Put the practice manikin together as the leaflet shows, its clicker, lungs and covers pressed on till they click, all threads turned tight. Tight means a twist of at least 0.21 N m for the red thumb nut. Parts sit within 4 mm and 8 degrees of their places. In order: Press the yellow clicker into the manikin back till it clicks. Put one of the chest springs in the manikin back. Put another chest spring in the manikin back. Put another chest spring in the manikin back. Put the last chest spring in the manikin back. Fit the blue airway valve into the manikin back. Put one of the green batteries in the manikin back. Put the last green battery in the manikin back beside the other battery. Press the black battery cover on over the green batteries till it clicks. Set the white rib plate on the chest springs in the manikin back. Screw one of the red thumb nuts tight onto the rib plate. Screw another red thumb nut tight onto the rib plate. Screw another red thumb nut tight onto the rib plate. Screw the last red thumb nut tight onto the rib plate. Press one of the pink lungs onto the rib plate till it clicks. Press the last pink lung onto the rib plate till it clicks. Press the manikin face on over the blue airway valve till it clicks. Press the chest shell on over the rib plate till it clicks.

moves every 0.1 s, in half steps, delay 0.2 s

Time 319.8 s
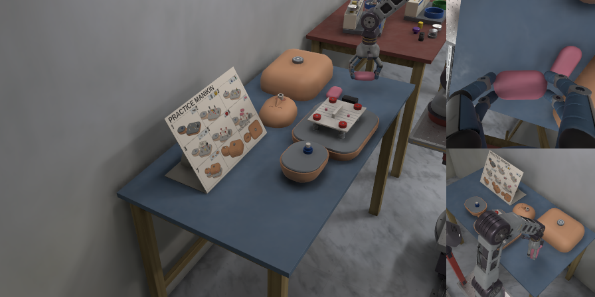C537 R637753713500600501400500510080t519452647i518547647m482549647r482451647e697626677

R431472413498456500500
R431472415498456500500
R432472416498458502500
R432472416498458502500
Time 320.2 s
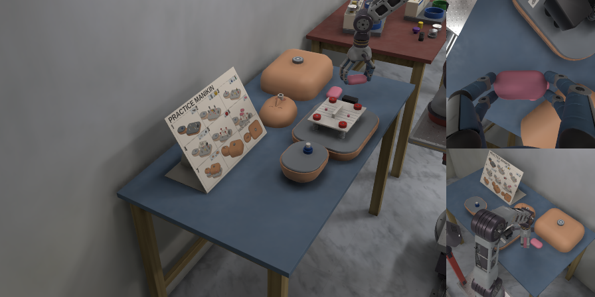C537 R623747696500600501402501479080t519452647i518547647m482549647r482451647e695626672

R432472416498458500500
R432472416500458500500
R432472416500458500500
R432474416500458500500
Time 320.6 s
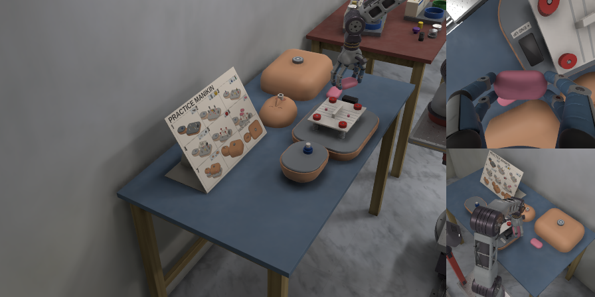C537 R609741678500600500413501452080t519452647i518547647m482549647r482451647e690627668

R431478413498458500500
R431486413498460502500
R434502420498468502500
R444518428500478502500
